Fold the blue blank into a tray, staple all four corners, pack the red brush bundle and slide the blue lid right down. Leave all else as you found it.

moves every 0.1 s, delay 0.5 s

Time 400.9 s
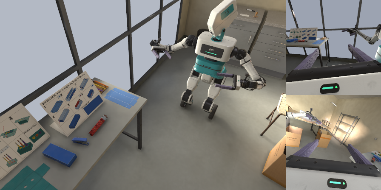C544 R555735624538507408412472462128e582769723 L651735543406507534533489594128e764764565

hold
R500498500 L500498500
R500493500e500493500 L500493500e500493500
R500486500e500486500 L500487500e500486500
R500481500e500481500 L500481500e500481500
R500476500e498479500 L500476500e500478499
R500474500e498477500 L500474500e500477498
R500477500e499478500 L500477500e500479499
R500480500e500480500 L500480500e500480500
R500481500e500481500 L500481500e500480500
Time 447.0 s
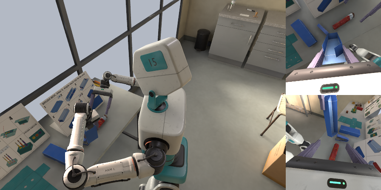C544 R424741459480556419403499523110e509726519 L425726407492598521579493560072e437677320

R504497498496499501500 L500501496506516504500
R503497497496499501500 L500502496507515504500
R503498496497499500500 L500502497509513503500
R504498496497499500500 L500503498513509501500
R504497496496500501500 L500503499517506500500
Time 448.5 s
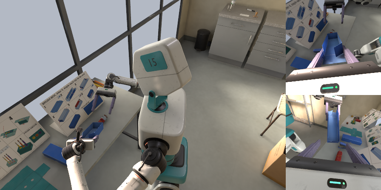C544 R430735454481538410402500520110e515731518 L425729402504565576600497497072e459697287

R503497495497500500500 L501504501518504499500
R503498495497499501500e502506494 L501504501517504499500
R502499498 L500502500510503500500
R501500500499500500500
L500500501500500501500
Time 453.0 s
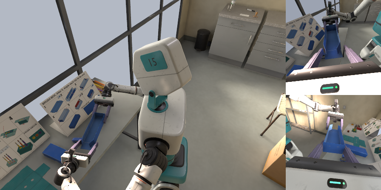C544 R430732432483527405402500518072e511738509 L423731393515546588598500483089e467704282

hold
L500500501
L500500502499500500460
L500500502499500500460
L500500501500500500460
L500500500500500500460
L500500500500500500460
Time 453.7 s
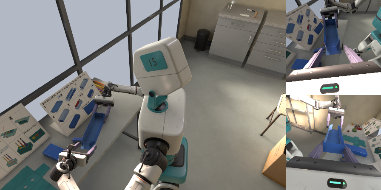C544 R430732432483527405402500518072e511738509 L422730389514558581599500483089e466700282

L500500500500500500466
hold
hold
hold
hold
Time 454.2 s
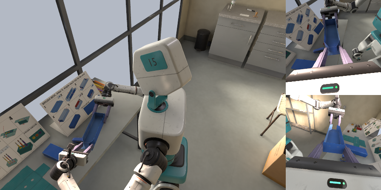C544 R430732432483527405402500518072e511738509 L422730389514558580599500483049e465700282

L500500501
L501500505
L502500510e495497503
L502500513e494498504
L502500513
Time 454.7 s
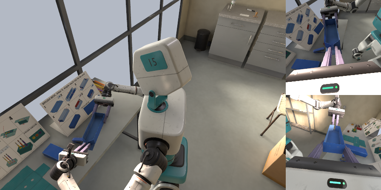C544 R430732432483527405402500518072e511738509 L422730389514558580599500483015e465700282

L502500513
L502500511
L499500497
L497499481
L495499473
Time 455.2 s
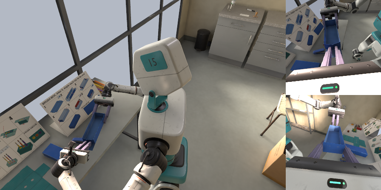C544 R430732432483527405402500518072e511738509 L423730393514558580599500483015e463700284

L496500472500501500540
L496504474500501500540
L496508477500498497540
L497507486497487482540
L499502495494476467539
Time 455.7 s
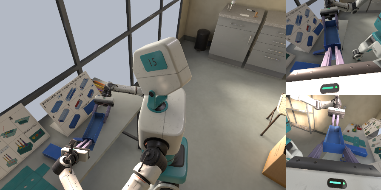C544 R430732432483527405402500518072e511738509 L423730393514558580599500483015e463700284

L500500500493471460500
L500500500493470458500
L500500500493470458500
L500500500493470459500
L500500500493470459500
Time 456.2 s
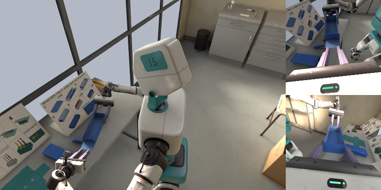C544 R430732432483527405402500518072e511738509 L421732381514558580599489491042e469698279

L500500502493472461500
L502502511496482475500e495497503
L504503521499494491490e491499506
L504503521
L502501516500500501480
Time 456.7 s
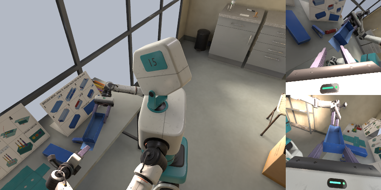C544 R430732432483527405402500518072e511738509 L421732380514558580553427543060e469696278

L502498510
L501496506500500500490
L500495504
L500495503500500500490
L501495503
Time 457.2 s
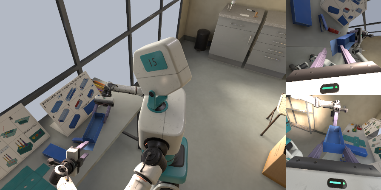C544 R430732432483527405402500518072e511738509 L422733387515558580510418557054e466695280

L501496503
L500496503
L500495503
L501492502
L501489501
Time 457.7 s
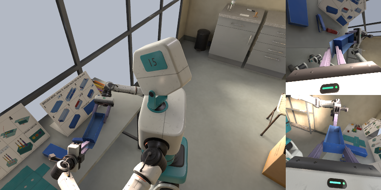C544 R430732432483527405402500518072e511738509 L422731391515558580510418557020e464695282

L500489502
L500491505
L501495509
L502498510
L502500507
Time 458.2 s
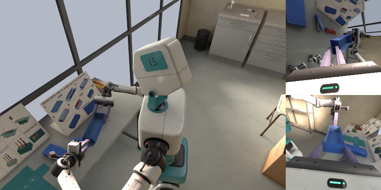C544 R430732432483527405402500518072e511738509 L423728392514558580510418557020e463694282

L500500501
L498496490
L496491480
L496489476
L497490478
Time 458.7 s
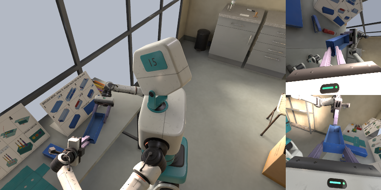C544 R430732432483527405402500518072e511738509 L423724396515558580510418557020e461693284

L498494487
hold
L500500500
hold
R500499500501500500500 L499500499
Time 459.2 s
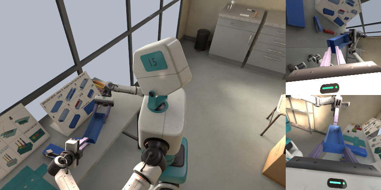C544 R430732432483527405402500518072e511738509 L422721389514558580510418557020e464692281

R500496500507502498500 L494500496
R500493501514504496500 L488500492
R500490501517505495500 L485500490
R500490502517504494500 L485500490
R500490502517504494500 L485500490
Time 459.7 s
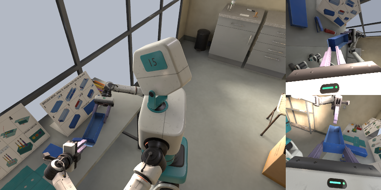C544 R430732432483527405402500518072e511738509 L422719386514558580510418557020e465691280

R500489502517504495500 L486501491
R501489503517505495500 L487502494
R501489503517505495500 L488504496500500501540
R501490503517504495500 L489505499500502503540
R501490502517504495500 L490506501501505506540
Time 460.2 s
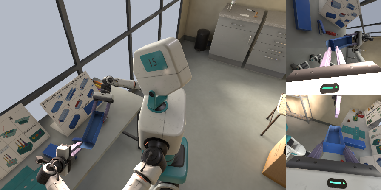C544 R430728433480553417403503525072e505729515 L415719381515558580510418557020e464692281

R502491502517504495500 L491507504502507510540
R503491501517504494500 L492508506503508513540
R503493501517505494500e476463490 L493510508503509513540
R504494500516505495500e482457495 L494511509503510513540
R504495498511508497500e488463496 L495511511502510513540
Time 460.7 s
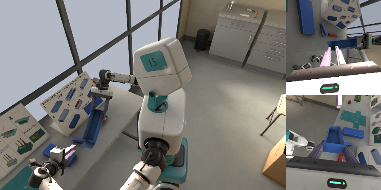C544 R430722435481578441406503534072e491715515 L408721379515558580514418556020e461693284

R504496495506512499500e494475498 L495511513502509514528
R505497493502515500500e496486497 L495512513503509514500
R506499491499517501500e498494498 L495512513503510513500
R506502490499518502500 L495512512503510513500
R507503489499518502500 L495511513503509513500
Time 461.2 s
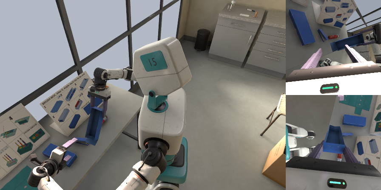C544 R432718435485594470410500544072e477696510 L404726383516557581541422547110e457696288

R508504488498518502500e497490497 L495512512503509513500
R508506488498518502500e496487495 L495512512503510513500e497506507
R508506488499519502500e493491490 L495512513503510513500e494506511
R508506487499519502500 L495511513502509514500
R508506487498518502500e489493485 L495513512502509514500
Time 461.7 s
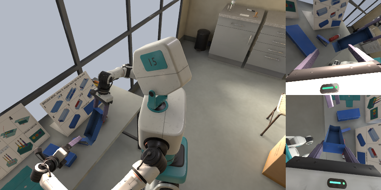C544 R435718431476595478428497569072e474688508 L402733390516556581568434532128e454700294

R509506488498518501500e491486485 L495512512503510513500
R509505489499518501500e491480484 L495512513503510513500
R509506488499518502500e491478482 L495512513503509513500
R509506488499518502500e491479479 L496513512503509513500
R508505488499518502500e492476477 L495511512503509513500
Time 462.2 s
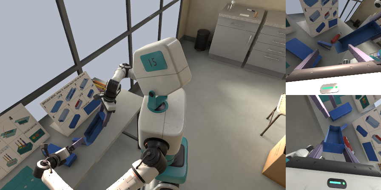C544 R439721424465593487456496590072e471684504 L399739397517556581587453515128e450704300

R509506489498518502500e494476475 L495512512502509513500
R509506489498518502500e495477473 L495512513502510514500
R510506488499518501500e493484470 L495512513503510514500
R509506489499517501500e495486469 L496511511503509512500
R506504493499511501500e498490482 L497507507502505507500
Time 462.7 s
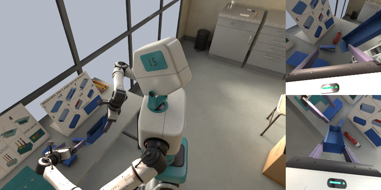C544 R444724417459591498489497599072e465674494 L396746404518556581597475495128e447709307

hold
hold
hold
R496515505500500501500 L500500499499500500460
R492530511501500502500 L500500499500500500460
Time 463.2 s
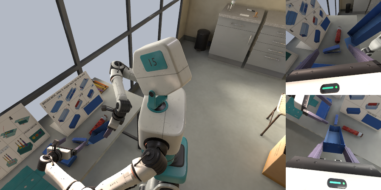C544 R448728411457590510522499598072e462663479 L394752410520556581597499477128e445712316

R490535514501500503500 L500500500500500500460
R490533512501500503500
R490525508
R489516505 L500500501500500500460
R491512503499500499500 L501501503500500500460
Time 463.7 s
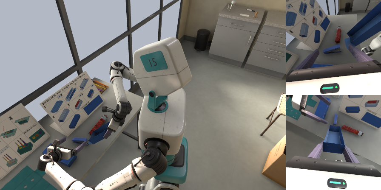C544 R447732413457589511523500597072e462664478 L394752410519556581597500477128e445712316

R495511502499500497500 L501503505500500500460
R493505502498500493500 L502504506500500500460
R489499502497500489500 L502504506500500500460
R486494503497500486500 L502504506500500500460
R484490504497500486500 L502504506500500500460
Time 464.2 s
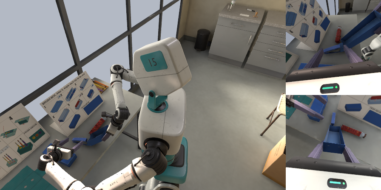C544 R442746418454588512523499597072e461672482 L394752411519556581597500477088e445712316

R482489504497500486500 L502503506500500500479
R482491504497500485500 L502503507
R482492504496500485500 L502504507
R481492504496500486500 L502504506
R480493504497500487500 L501503505
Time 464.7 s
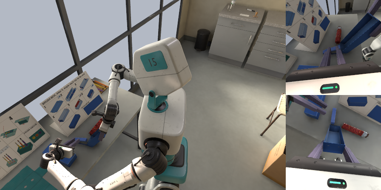C544 R436746419471595508523499597072e463674488 L395754414519556581597500477011e445713318

R480494504497500487500 L502503506
R484495504498500490500 L502505506
R488497503499500493500 L502505506
R490499502499500495500 L501505506
R489499502499500495500 L501506506
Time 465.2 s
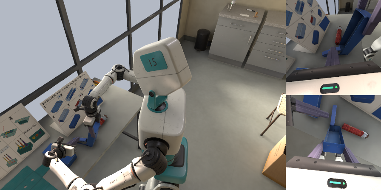C544 R426741421499600501523499597072e463676488 L396756417519556581597500477000e444714320

R489499503499500494500 L501507506500499500500
R490499502499500495500 L501506505
R492499502499500496500 L502505504
R493500502499500496500 L502504504
R492500502499500497500 L501504504
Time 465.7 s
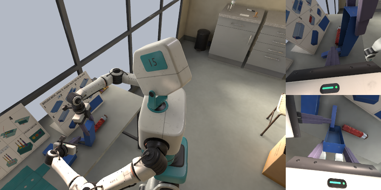C544 R419740423516599497523499597072e460677480 L397759421519556581597500477000e444715322

R493500501500500497500 L501505503
R496500501 L502508502
L502511501
L502514500
L501517499
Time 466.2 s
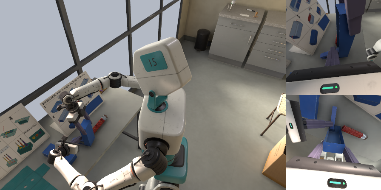C544 R414739424525597495523500597072e458678472 L398762423519556581597500478000e445717323

L501518499
L502518499
L502522497
L503527495
L504532494
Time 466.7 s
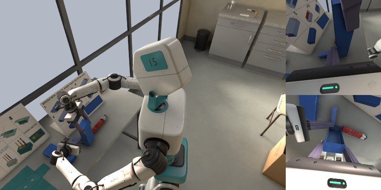C544 R412739424527596495523499597072e458678468 L399767424519556581597500478000e445719324

L504535493
L504535492
hold
hold
hold
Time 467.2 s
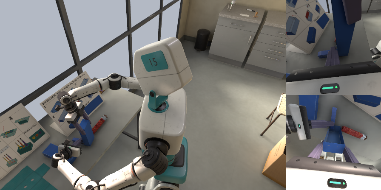C544 R413739424527596495523499597072e458679468 L399770425518552583597501478000e446722326

hold
hold
hold
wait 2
L503527494
L503519495
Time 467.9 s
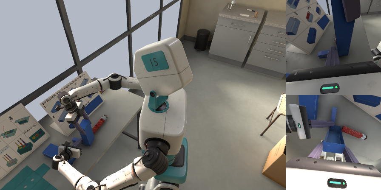C544 R413739424527596495523499597072e458679468 L398770425518550585597502478000e447723326

L502510497
L501502498
R499499500 L500491498
R499499499 L500481499
R499500496 L499483500
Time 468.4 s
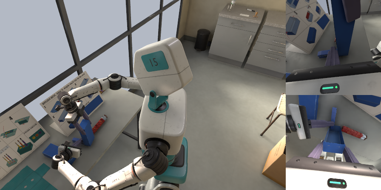C544 R413739424527596495523499597072e458679468 L398769424518551584597502478000e447723326

R498500491
R497501489
R497501489 L500500500
R498501489
R498501489 L500501500
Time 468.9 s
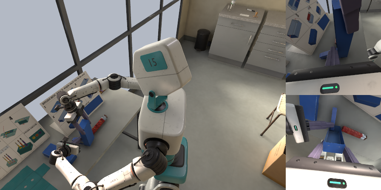C544 R412739424527596495523499597072e458678467 L398763424519555581598500478000e445719324

R498501493 L500505500
L501511500
R500501500 L501515500
L501517499
L501519499
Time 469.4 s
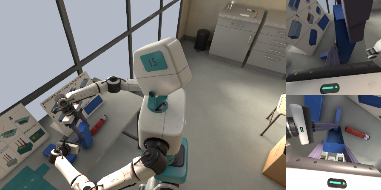C544 R411739418527596495523499597072e457678460 L398762424519556581597500478000e445718324

L502519499
L503522497
L503527495
R499499500500500499500 L504532494
L504535493
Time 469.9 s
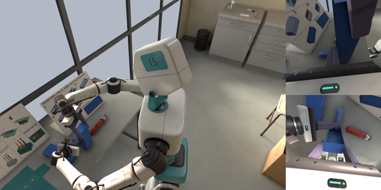C544 R411739417527596495523499597072e457678458 L399768424519555581597500478000e446720325

L504535493
hold
hold
hold
hold
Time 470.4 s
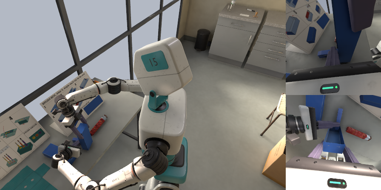C544 R411739417527596495523499597072e457678458 L398770425518551584597502478000e447722326

L504527494
L504519495
L503510497
L502502498
L500491499
R501499499 L499480498
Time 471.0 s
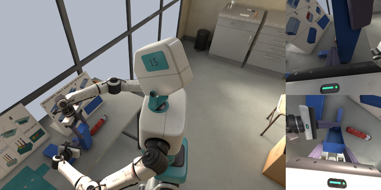C544 R411739417527596495522499597072e457679458 L398770425518550585597502478000e447723327

R507499498 L496477490
R513498498 L494483480
R517498497 L492484476
R518496497 L493486477
R523486499500500504500 L496491486
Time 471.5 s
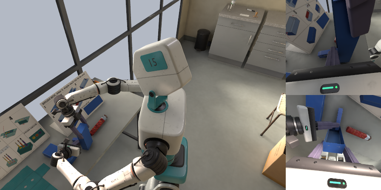C544 R411739417528596495522499597072e457678458 L398767424519555582598500478000e446720325

R528475503501500509500 L499497495
R529474510501497510500
R525480515500493509500
R518489519499488507500
R513496522498485506500
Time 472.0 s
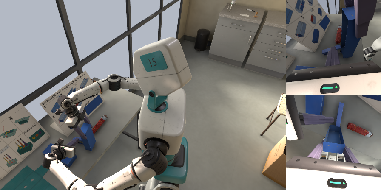C544 R418737415527596495522499597072e458678466 L395757414519556581598500478000e445715318

R511500524497483506500
R511501525497483507500 L500500500500500500540
R511501524497483507500 L502497495499499500540
R511501524497483506500 L504494488498497500540
R512501524497483506500 L506491482498496500540
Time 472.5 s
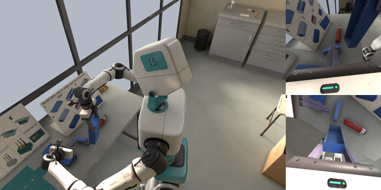C544 R431727421510599497512502599072e463671487 L395756413519556581597500478000e445714318

R512501524498483507500 L507489481498495500540
R511500524498483507500e527504531 L508488480497495500540
R511500523497483506500e528504528 L508488480497495499540
R512500524497483506500 L507489480497496499540
R512500524497484507500 L507489480498496500540
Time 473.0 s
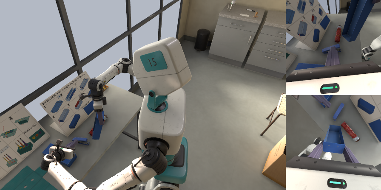C544 R437727434498600492480507598072e472673505 L396754411517557580598499480001e446714314

R512500523497484507500 L507488480498495500526
R512500523497483507500 L507488479497495499500
R511501522497483507500 L507488479497496499500
R511502521498483506500 L507489480497496500500
R509505518498484506500 L507489480497495500500
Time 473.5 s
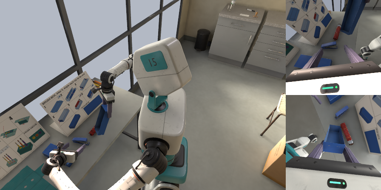C544 R444727447489598485449507585072e488677521 L400748400510561578599498489102e452709300

R507509513496485507500 L507488479498495500500
R504516507492490508500 L507488480498496499500
R500521500487496509500 L508489480497496499500
R496526494484499510500 L508488480497495500500
R493529490484500510500 L507488479497495500500
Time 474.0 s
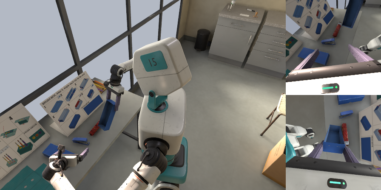C544 R450727459482595474424503565072e508681533 L404742389503565576600498498128e459704289

R492531488484500510500 L507489479497496499500
R492532487483500510500 L507489480497496499500
R493531487483501509500 L507489480497495500500
R493531488484501509500 L508488479497495500500
R493530489485500509500 L507489480498496499500
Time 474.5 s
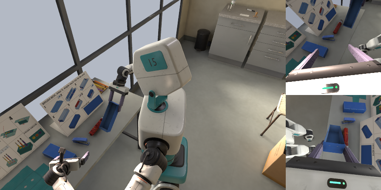C544 R451737461472585455415500552072e530686538 L407735377495569572600498508128e467698280

R494528491486500509500 L506490482498496499500
R495527494488501508500 L506490483497496500500
R497526496490501507500 L507489481497496500500
R498525498492500506500 L508489479497495499500
R500525500493500505500 L507488479497495499500
